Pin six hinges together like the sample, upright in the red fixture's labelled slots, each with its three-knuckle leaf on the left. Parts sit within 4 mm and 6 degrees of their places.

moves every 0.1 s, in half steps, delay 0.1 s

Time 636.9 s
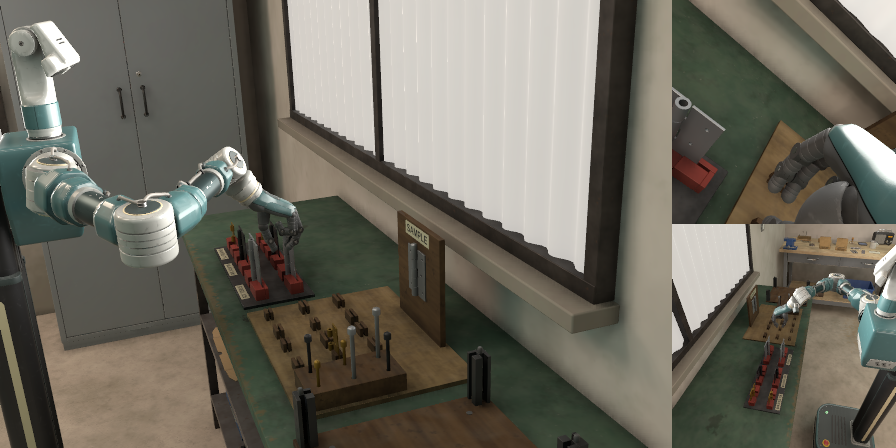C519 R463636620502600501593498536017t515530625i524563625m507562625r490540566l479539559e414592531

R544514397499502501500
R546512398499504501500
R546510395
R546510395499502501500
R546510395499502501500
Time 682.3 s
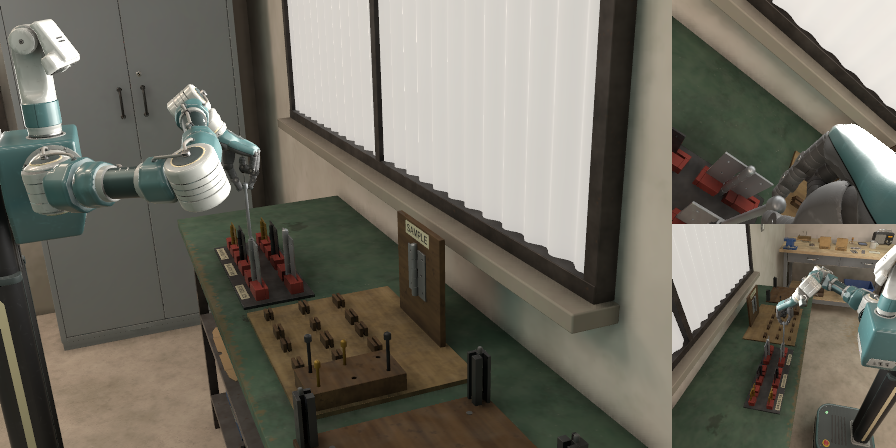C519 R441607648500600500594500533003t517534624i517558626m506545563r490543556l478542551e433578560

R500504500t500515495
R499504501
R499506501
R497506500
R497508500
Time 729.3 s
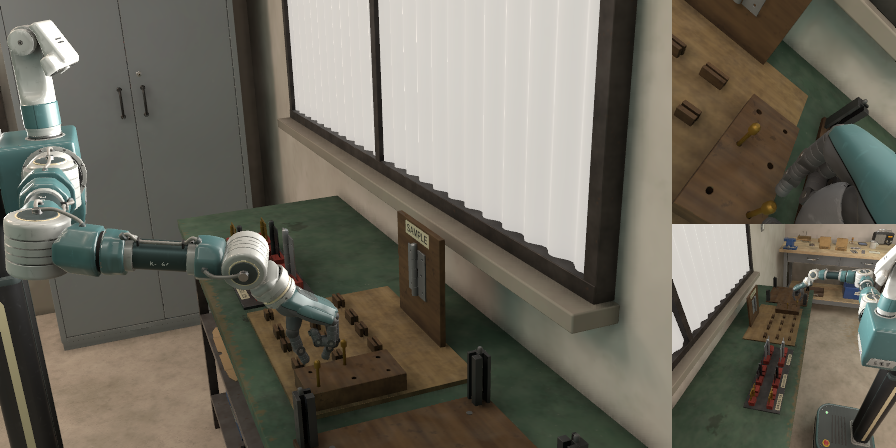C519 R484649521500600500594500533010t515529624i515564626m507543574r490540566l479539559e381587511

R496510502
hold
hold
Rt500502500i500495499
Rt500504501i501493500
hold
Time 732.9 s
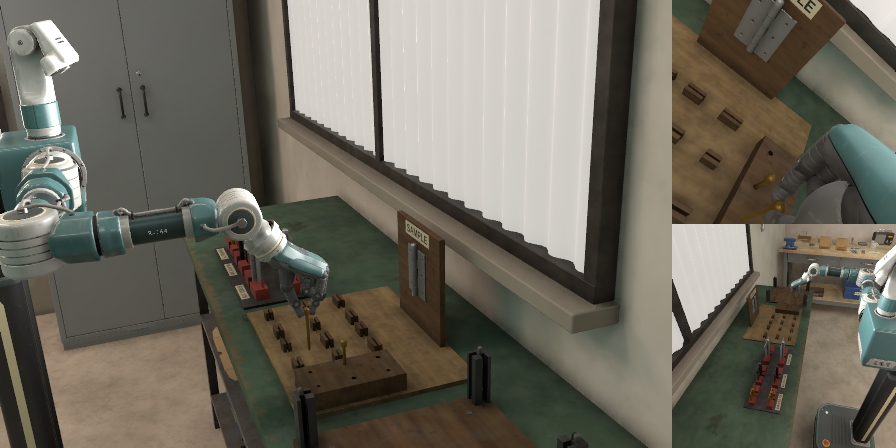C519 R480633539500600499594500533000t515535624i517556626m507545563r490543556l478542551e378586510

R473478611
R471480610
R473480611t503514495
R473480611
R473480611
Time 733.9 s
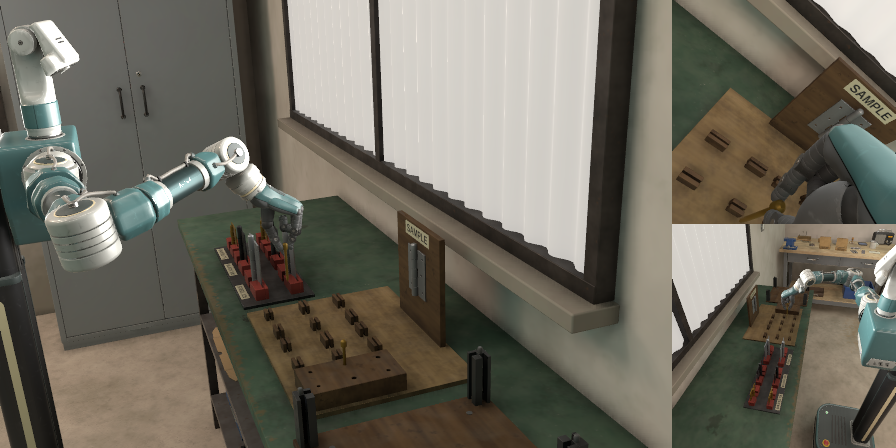C519 R467624595500600500594500533000t515535624i517556626m507545563r490543556l478542551e398587518

R473480611
R473480611
R471480610
R471480610
R471480610
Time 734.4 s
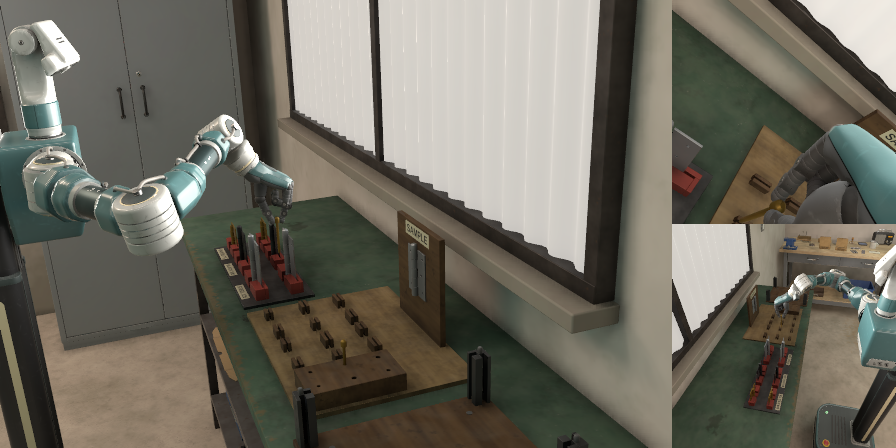C519 R460619624500600500594500533000t515535624i517556626m507545563r490543556l478542551e419587536

R473480611
R473480609e540402586
R475482600e528396581
R478480589e523432578
R476498584
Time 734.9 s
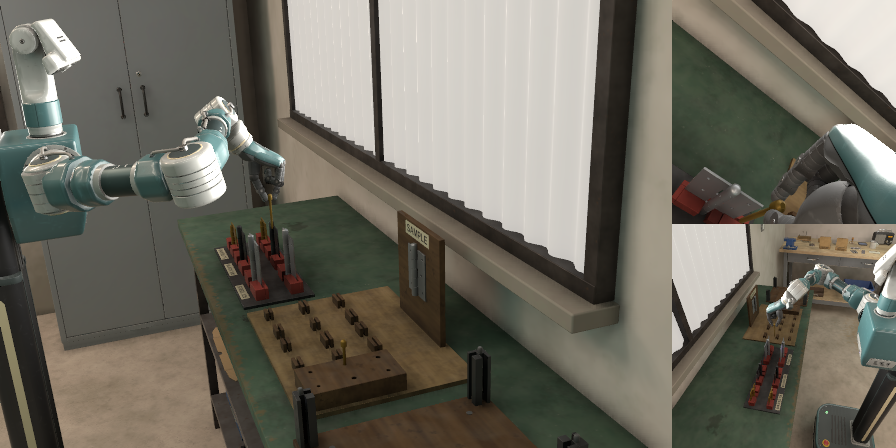C519 R453614653500600500594500533000t515535624i517556626m507545563r490543556l478542551e434572564

R479506584
R476514593501500499500
R474516604
R471518610e508498611
R473518611e501498610
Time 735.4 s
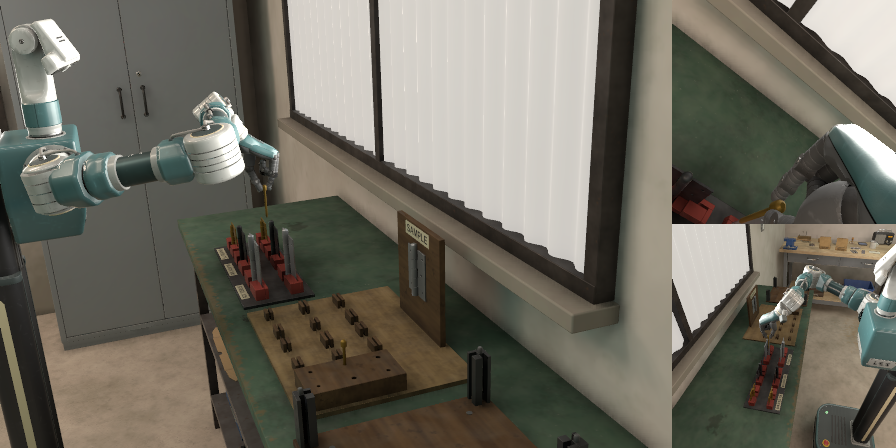C519 R448616677500600500594500533000t515535624i517556626m507545563r490543556l478542551e439572590

R473518609e494504609
R471522607e488512607
R473524609e481514605
R473528606e475518603
R475530594e472518592
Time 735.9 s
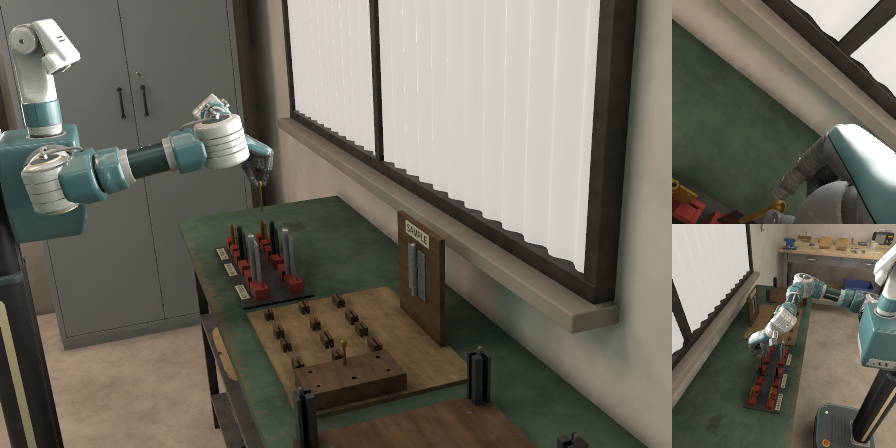C519 R442621703500600500594500533000t515535624i517556626m507545563r490543556l478542551e436573613

R479530579
R486528553
R493528529t504513496
R498520511501500499500
R497512503
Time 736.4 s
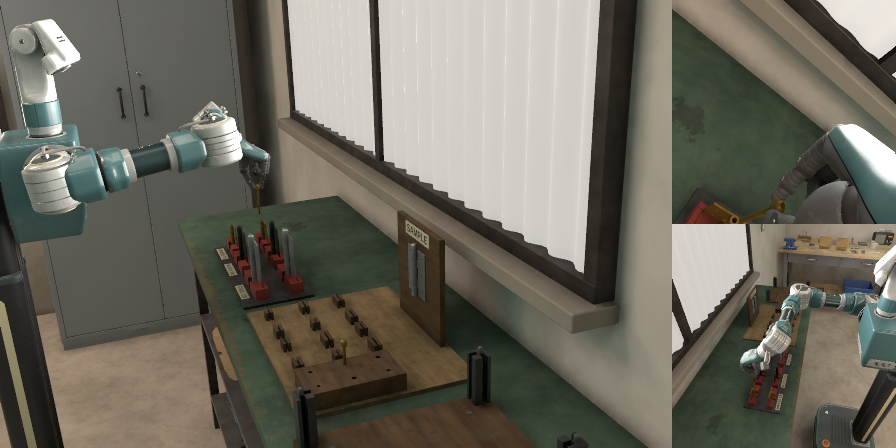C519 R438629720500600500594500533000t516535624i517556626m507545563r490543556l478542551e431578630

R499508499
hold
R499504499t501514495
hold
hold
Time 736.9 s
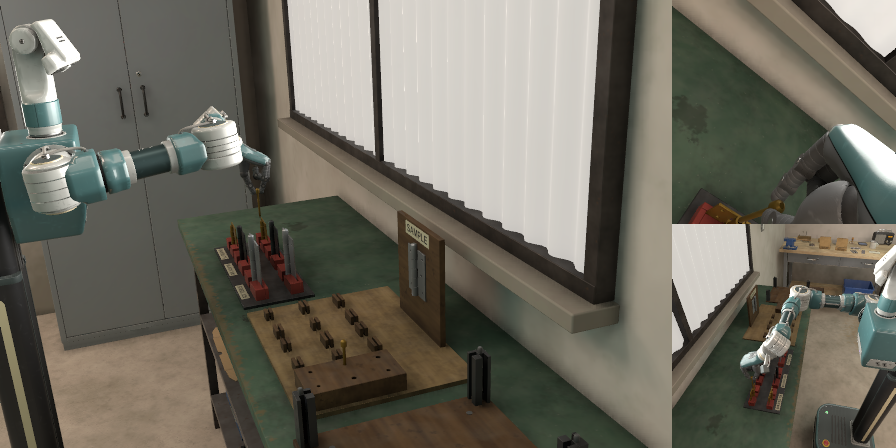C519 R438632721500600500594500533000t517535624i517556626m507545563r490543556l478542551e431579630

hold
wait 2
R497500497
R498500496
hold
Rt500513496
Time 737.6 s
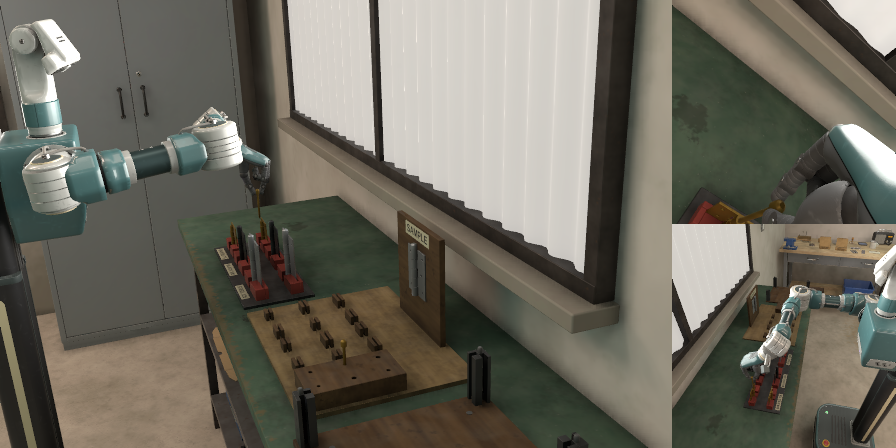C519 R438632720500600500594500533000t517535624i517556626m507545563r490543556l478542551e431579630

hold
hold
R500500500
R503502500499500499500
R501504499
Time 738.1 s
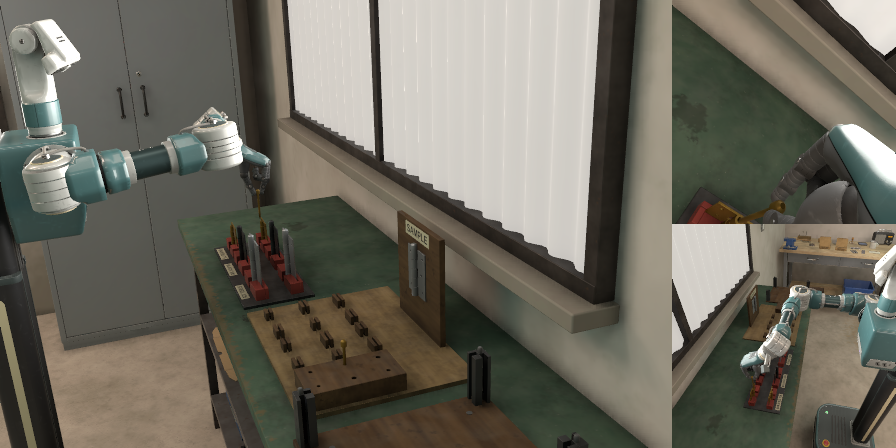C519 R438632720500600500594500533000t516535624i517556626m507545563r490543556l478542551e431579630

R500504500
R500504497
R501504499
R501504499
R501506499
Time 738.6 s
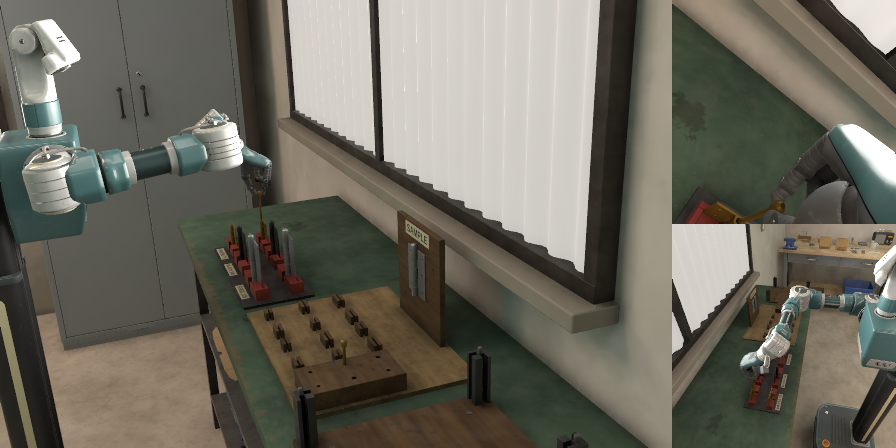C519 R439633720501600500594500533000t516535624i517556626m507545563r490543556l478542551e431580630

R499506499
R497506500e500514503
R497508500e501520499
R496512499e501520499
R497512497
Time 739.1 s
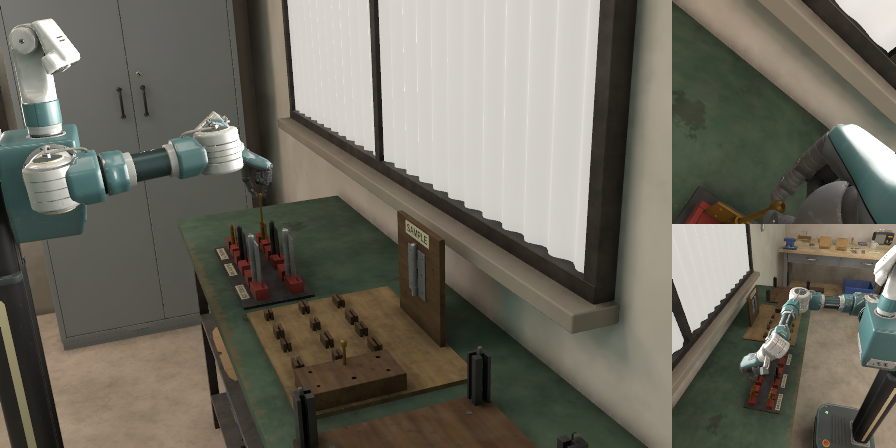C519 R439636720501600500594500533000t516535624i517556626m507545563r490543556l478542551e431583629

R496510499
R497512500
R497512500
R497508500
hold
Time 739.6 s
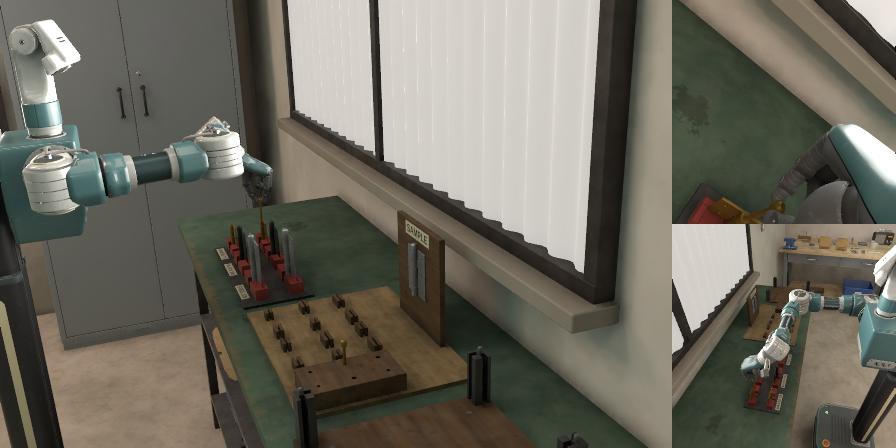C519 R439639720501600500594500533000t516535624i517556626m507545563r490543556l478542551e431585629

hold
R497518500
R496536502
R497548503e497546503
R497548503e496556502
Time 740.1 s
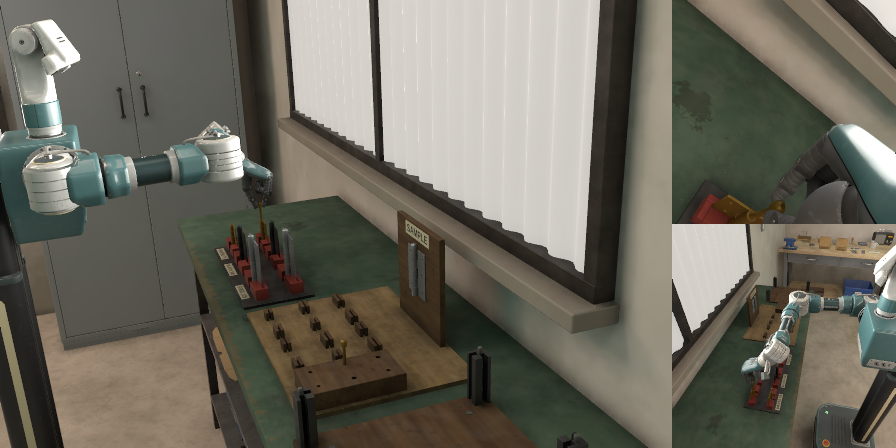C519 R438644720501600500594500533000t516535624i517556626m507545563r490543556l478542551e431590630

R497542500e496546502
R497532500500500500500e497528497
R497518500
hold
hold
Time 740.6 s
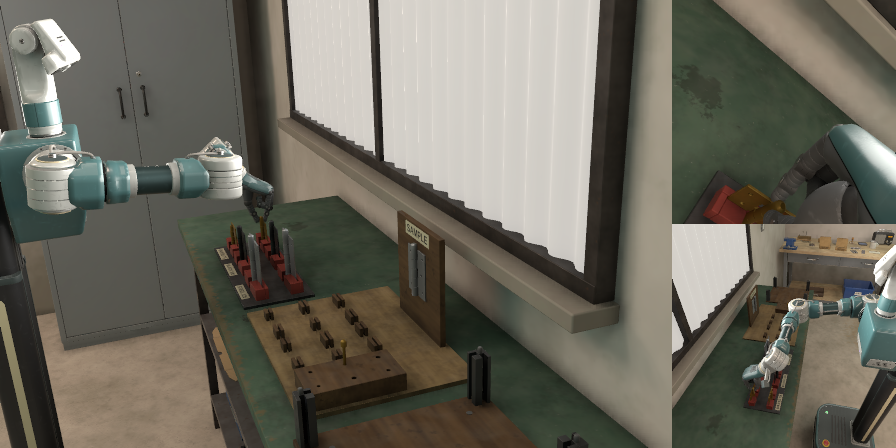C519 R438652720500600500594500533000t515535624i517556626m507545563r490543556l478542551e430596630

Rt502510497i501489496
Rt500503499i500496499
Rt500499500i500501500
Rt500499500
Rt500498500i500502500
R499500499t500498500i500502500
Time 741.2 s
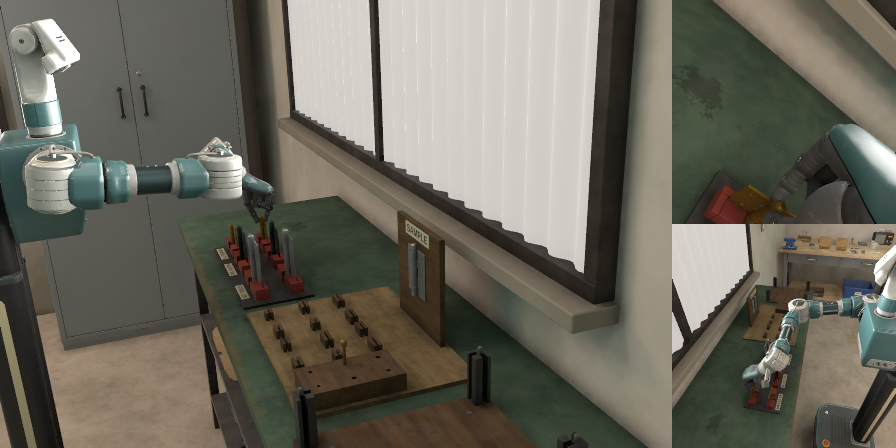C519 R438652720500600500594500533003t515533624i516558626m507545563r490543556l478542551e430597630

Rt500494500i499507500m500500502r500499501l500499501
Rt500496500i499507499m500498504r500499502l500498504
Rt500498500m500499507r500498506l500499503
Ri499502500m500500504r500499504l501498503
Rm500500502r500497504l501499504
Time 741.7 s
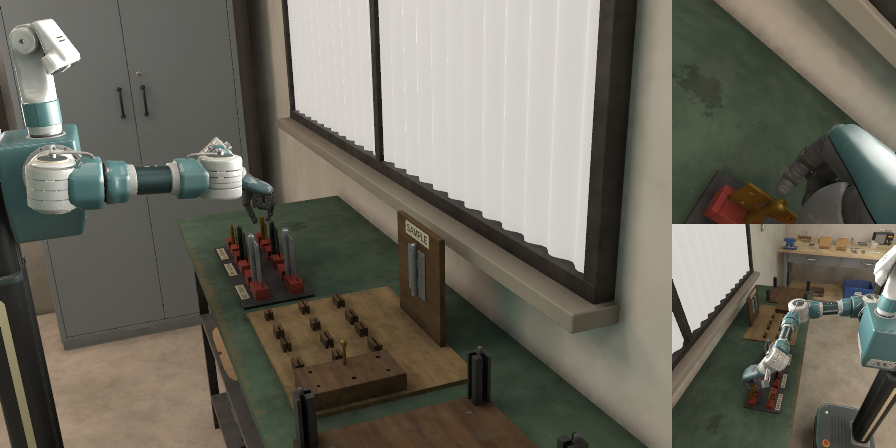C519 R438652720500600500594500533010t515529624i515565625m507543569r490541561l478540555e430597630

Rm499500502r500498503l501499504
R497494500r500499503
R499476499r500500502l500500502
R500458494m500500502r500500502
R506448473m500500502r500500502
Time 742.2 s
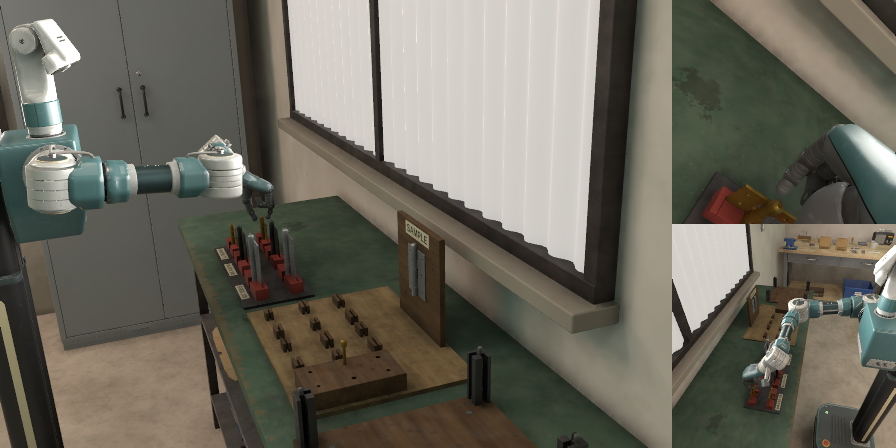C519 R438648720500600500594500533010t515529624i515565626m506543571r490539564l479539559e431595629

R512452449m500500502r500501501
R523458423m500500502r500501501e531476425
R529464404m500500502e532478410
R530472394m500501502e529486396
R532476393e522488394
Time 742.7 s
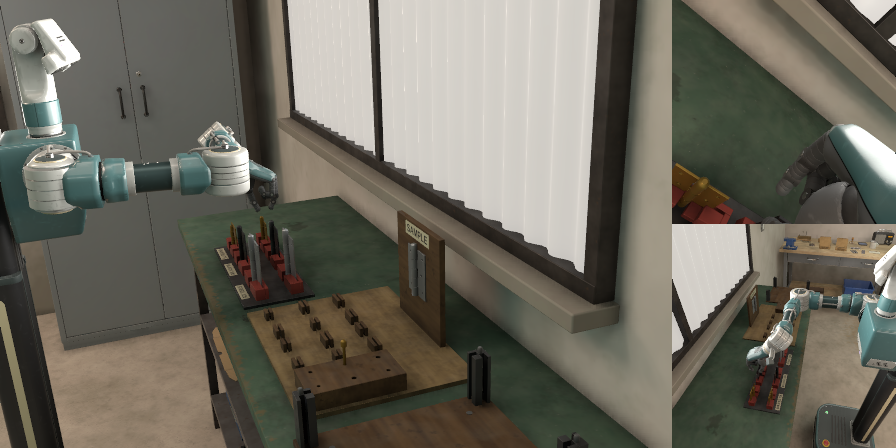C519 R445637700501600500594499533010t515529624i515565626m506543573r490540566l479539559e438589610

R532478393e515488393
R530480394499500501500e507490392
R530480394e500490388
R530480394
R530482394
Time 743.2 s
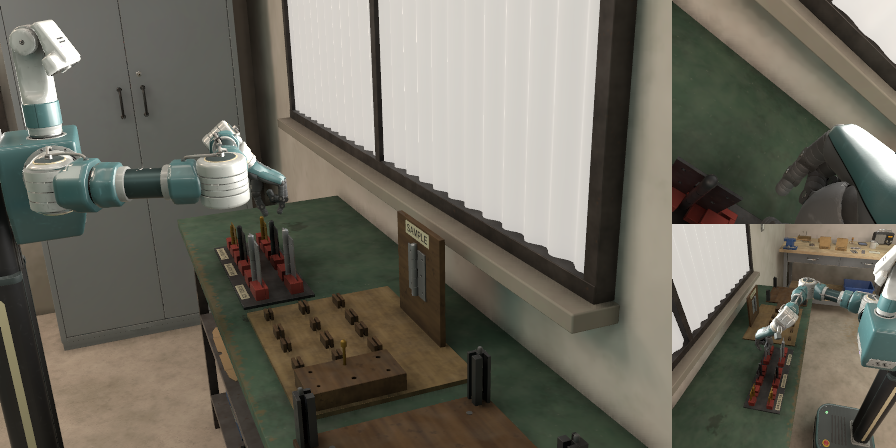C519 R452633675500600500594500533010t515529624i515565626m506544574r490540566l479539559e440587587

R530486394
R530494394
R532500393e461500392
R533502394e454498394
R533504394e448498403
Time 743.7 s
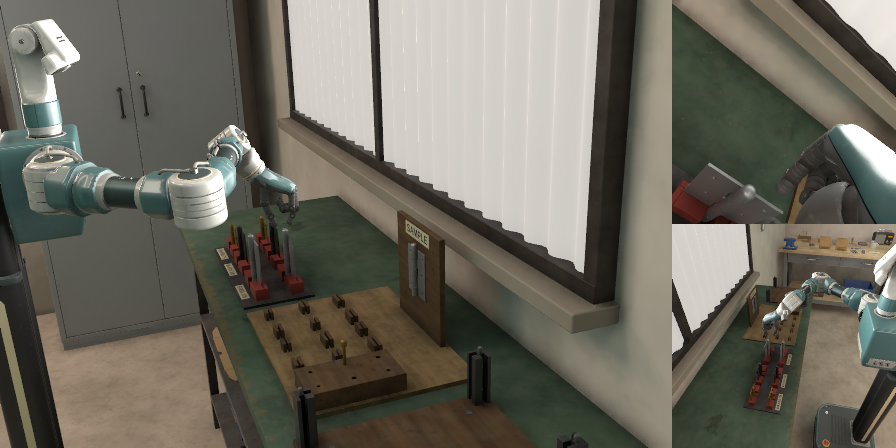C519 R462631644500600500594500533010t515529624i515565626m506544574r490540566l479539559e431586553

R530508394
R530510394
R532510393
R532510393
R532510393
